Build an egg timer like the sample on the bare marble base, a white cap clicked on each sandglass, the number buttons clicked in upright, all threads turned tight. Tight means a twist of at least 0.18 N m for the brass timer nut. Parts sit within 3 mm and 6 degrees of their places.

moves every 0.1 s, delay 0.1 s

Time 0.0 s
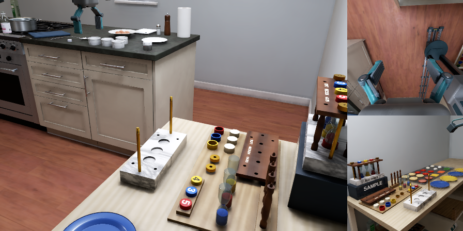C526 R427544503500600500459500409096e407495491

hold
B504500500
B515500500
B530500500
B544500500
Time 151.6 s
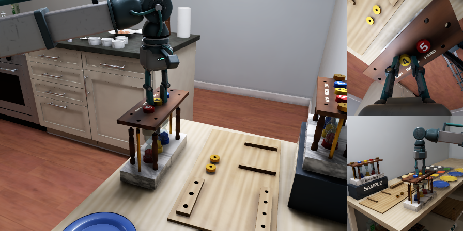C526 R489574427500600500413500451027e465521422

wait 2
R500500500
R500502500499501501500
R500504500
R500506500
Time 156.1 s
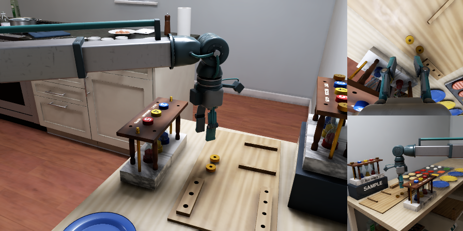C526 R524600425499600500550500414042e500544421

R516533499500478499500
R508520499500488500500
hold
R501504500
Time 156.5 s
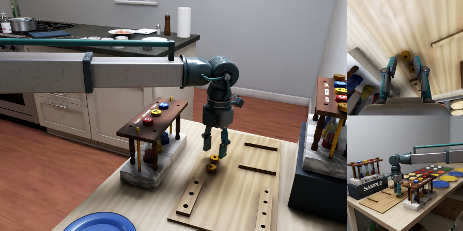C526 R531612425500600500573500432042e506554421

hold
hold
R500504500
R500508501
R500511501
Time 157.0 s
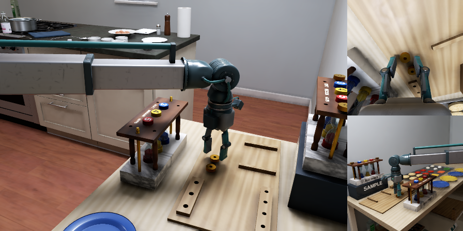C526 R531613425500600500575500433042e506555421

R501511501
R501508500
R500505500500500500474
R500503500
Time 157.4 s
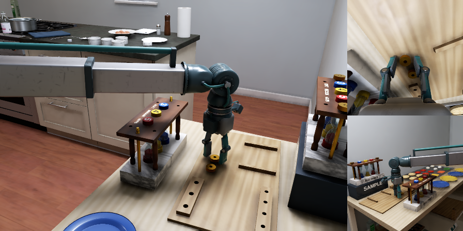C526 R531617425500600500575500433042e506558421

hold
hold
hold
hold
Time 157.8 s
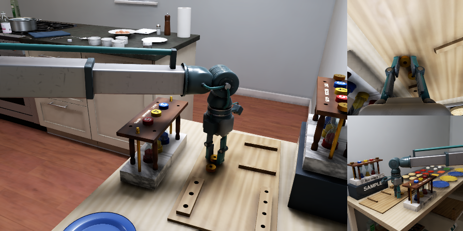C526 R531617425500600500575500433026e506559421

R500499500
R500494500
R500486500500499500500
R497471502500495500500
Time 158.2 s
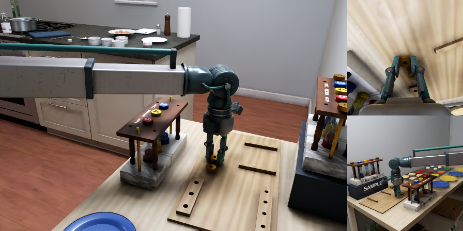C526 R531617425500600500575500433025e506559421

R494456504500489500500
R489444509500479500500
R485438513500470500500
R481436517500460500500
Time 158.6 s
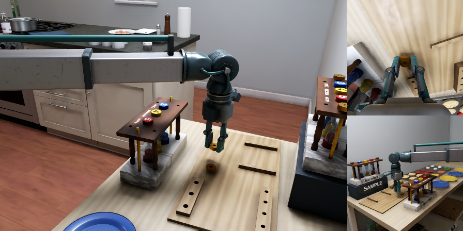C526 R530605426500600500581500441025e505549422

R477437520500453500500
R474440522500447500500
R472444524500443500500
R471454525500440500500
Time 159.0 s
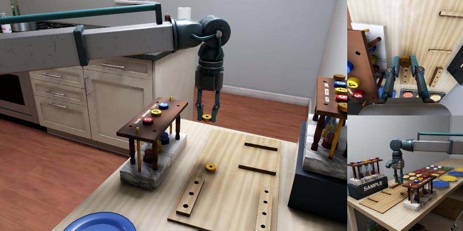C526 R523585432500600500599500485025e498531427

R471465526500439500500
R470479525500438500500
R470489526500438500500
R470496525500438500500
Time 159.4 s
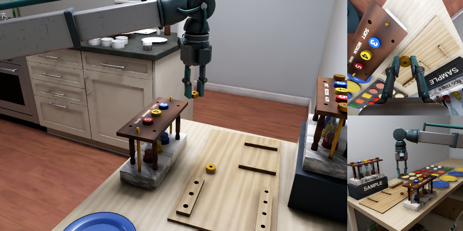C526 R513572440500600500587500549025e489520434

R471499526500439500500
R472504525500441500500
R474510523500446501500
R480514517500458501500
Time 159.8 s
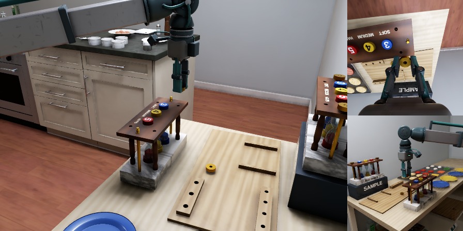C526 R504572448500600500538500593025e480519440

R486515511500471500500
R493511506500484500500
hold
hold
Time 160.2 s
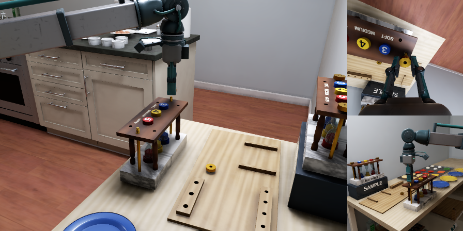C526 R498576452500600500500500600025e475523444

hold
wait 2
R500502500
R500504500501500501500
R500506500
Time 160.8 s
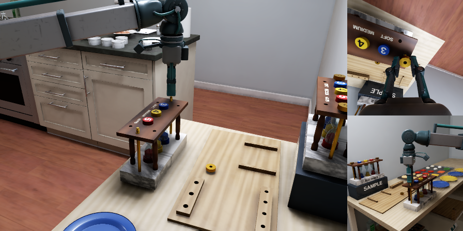C526 R498577452500600500498500600025e475524444

R500507500
R500507500500500500500
R500507500
R500507500
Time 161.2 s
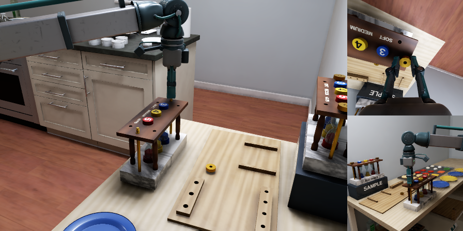C526 R498579452499600501498499600025e475526444

R500507500
hold
hold
R500501500500515500500
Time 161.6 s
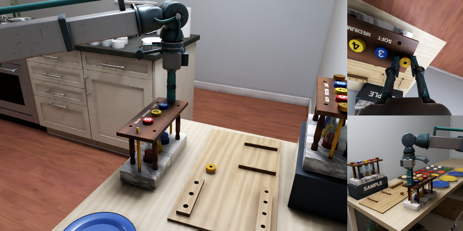C526 R498581452499600500498500600025e475527444

R500500500500532500500
R500500500500552500500
R500500500500565500500
R500500500500572500500
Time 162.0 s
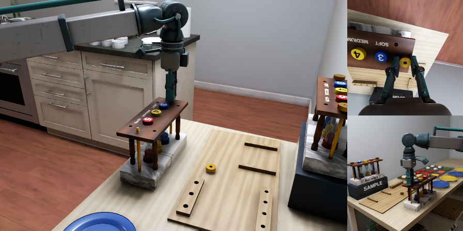C526 R498581452499600500524500597025e475527444

R500500500499575501500
R500500500499577501500
R500500500499577501500
R500500500499578501500
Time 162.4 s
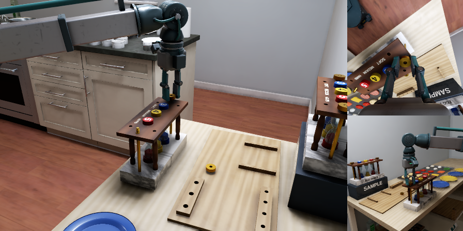C526 R498581453500600501587500550025e475527444

R500500500499578501500
R500500500499578501500
R499500500499578501500
R499500500499577501500
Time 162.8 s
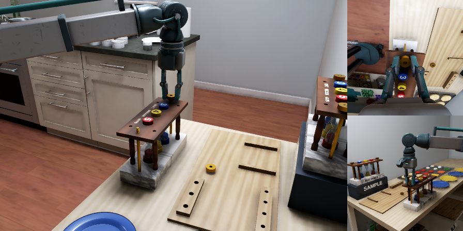C526 R498581453500600500595500468025e475527444

R499500500500577501500
R499500500500577501500
R499500500500578501500
R499500500500578501500
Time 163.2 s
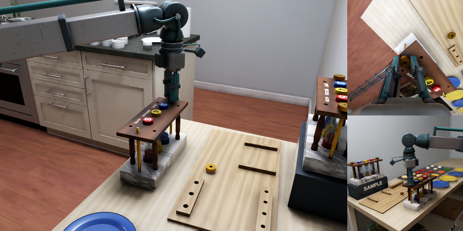C526 R498581452500600500539500408025e475527444

R499500500500578501500
R499500500500578501500
R499500500500578501500
R499500500500578501500
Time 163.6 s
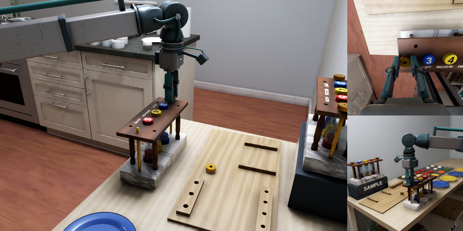C526 R498581452500600500456500410025e475527444

R499500500499578501500
R499500500499577501500
R499500500499577501500
R499500500499578501500
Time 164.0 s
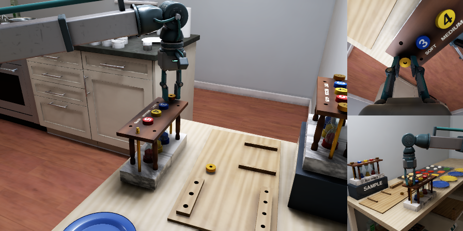C526 R498581452500600500404500474025e475527444

R499500500500577501500
R500500500500570501500
R500500500500559501500
R500500500500540501500
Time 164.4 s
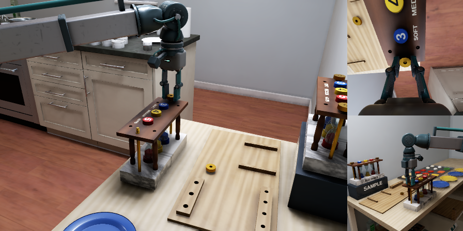C526 R498581452500600500415500553025e475527444

hold
hold
hold
hold
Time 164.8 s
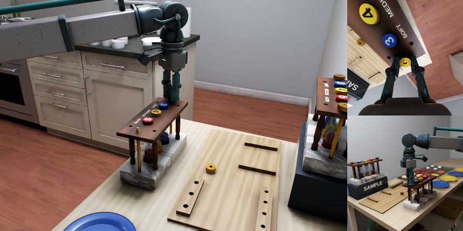C526 R498581452499600500438500579025e475527444

hold
R500500500500500500510
hold
hold
hold
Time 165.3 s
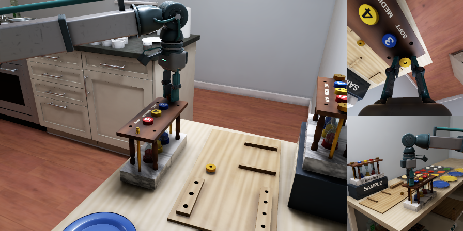C526 R498581452500600500439500579029e475527444

R500500500500498500500
R500500500500484500500
R500500500500467500500
R500500500501447500500
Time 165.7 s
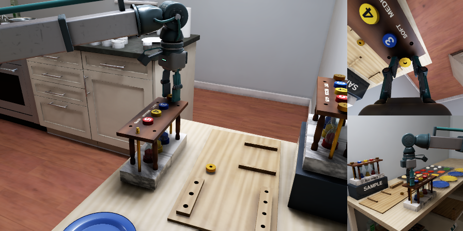C526 R498581452500600500436500577035e475527444

R500500500501433500500
R500500500501424500500
R500500500500420500500
R500500500500419500500
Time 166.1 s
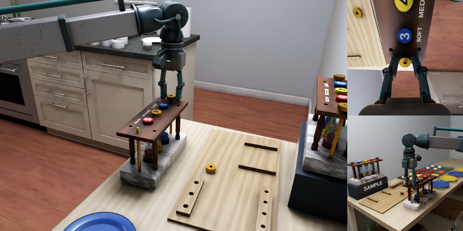C526 R498581452499600501403499523035e475527444

R500500500500419500500
R500500500501419500500
R500500500501418500500
R500500500501418500500
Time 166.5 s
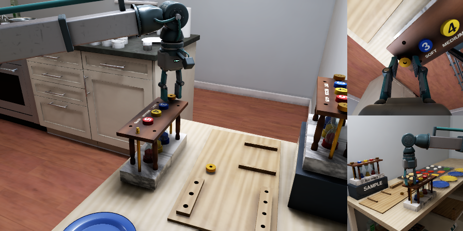C526 R498581452499600500421499439035e475527444

R500500500500418499500
R500500500500418499500
R500500500500418499500
R500500500501419500500
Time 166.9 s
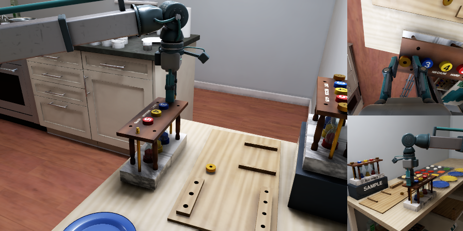C526 R498581452499600500498500400035e475527444

R500500500501419500500
R500500500500419500500
R500500500500418500500
R500500500500418499500
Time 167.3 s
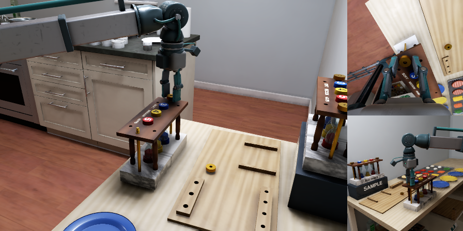C526 R498581452499600501577501436035e475527444

R500500500501418500500
R500500500501418500500
R500500500500418500500
R500500500500418499500
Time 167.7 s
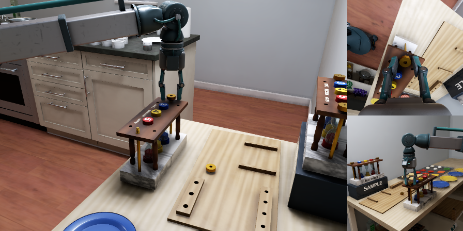C526 R498581452499600501598501520035e475527444

R500500500500420499500
R500500500501427500500
R500500500501438500481
R500500500500458500500
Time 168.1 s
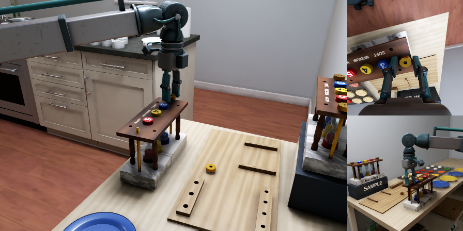C526 R498581452499600500548500588035e475527444

hold
R500500500500491500500
hold
hold
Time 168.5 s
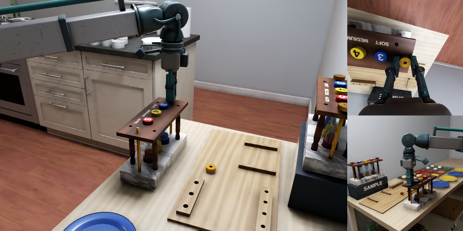C526 R498581452499600500513500599026e475527444

R500500500500503500500
R500500500500516500500
R500500500500533500500
R500500500500553500500
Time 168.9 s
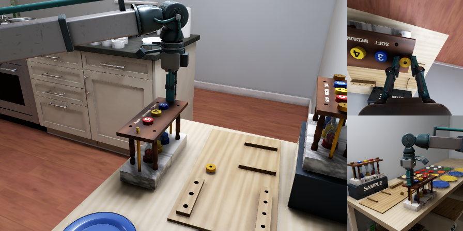C526 R498581452499600500517500599025e475527444

R500500500500567500500
R500500500500576500500
R500500500500580501500
R500500500499581501500
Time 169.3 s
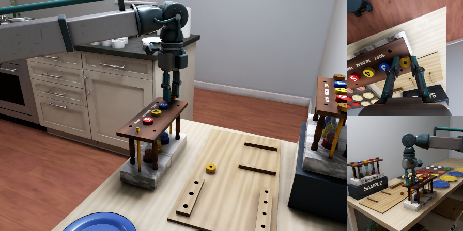C526 R498581452500600501573500569025e475527444

R500500500499581501500
R500500500499581501500
R499500500500582501500
R499500500500582501500
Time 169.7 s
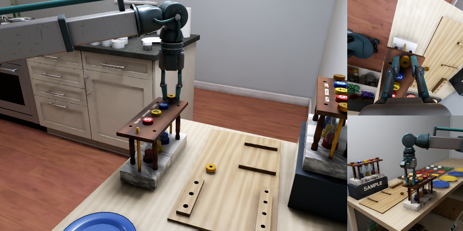C526 R498581452500600500599500487025e475527444

R499500500500582501500
R499500500500582501500
R499500500500582501500
R499500500500582501500
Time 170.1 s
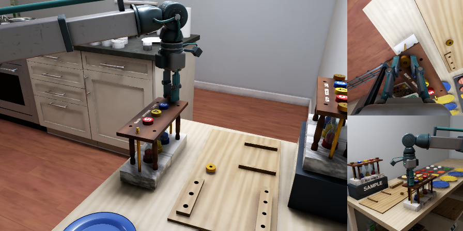C526 R498581452500600500552500414025e475527444

R499500500500582501500
R499500500500582501500
R499500500500582501500
R499500500500581501500
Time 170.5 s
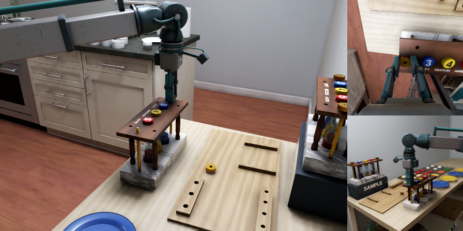C526 R498581452500600500466500406025e475527444

R499500500500581501500
R499500500500582501500
R499500500501582501500
R499500500500582501500
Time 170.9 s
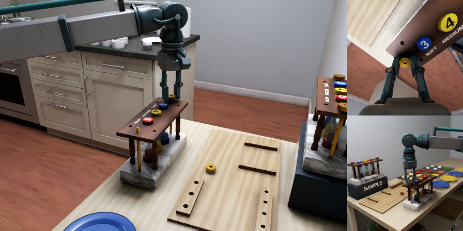C526 R498581452500600500405500468025e475528444

R499500500500580501500
R500500500500573501500
R500500500500562500500
R500500500500542500500
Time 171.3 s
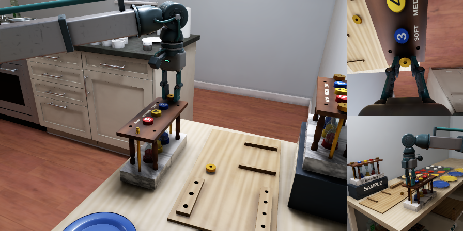C526 R498581452500600500414500552025e475528444

hold
hold
hold
hold
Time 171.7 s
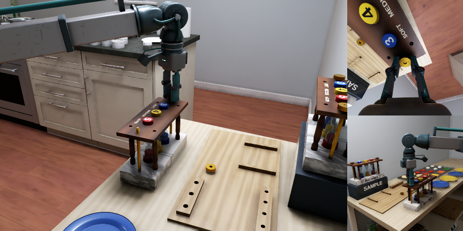C526 R498581452500600500438500579025e475528444

hold
R500500500500501500510
hold
hold
hold
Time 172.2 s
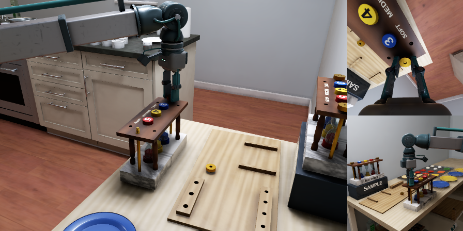C526 R498581452500600500439500579028e475528444

hold
hold
R500500500500497500500
R500500500501484500500
R500500500501467500500
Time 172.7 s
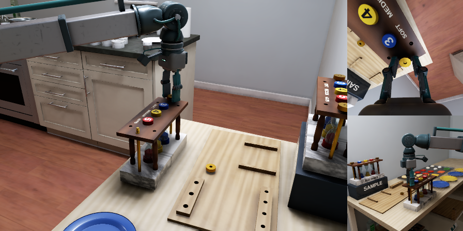C526 R498581452500600500439500579035e475528444

R500500500500447500500
R500500500500433500500
R500500500500424500500
R500500500500420500500
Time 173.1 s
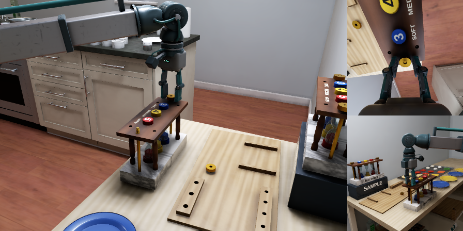C526 R498581452500600500410499543035e475528444

R500500500501419500500
R500500500501419500500
R500500500501418500500
R500500500500418499500
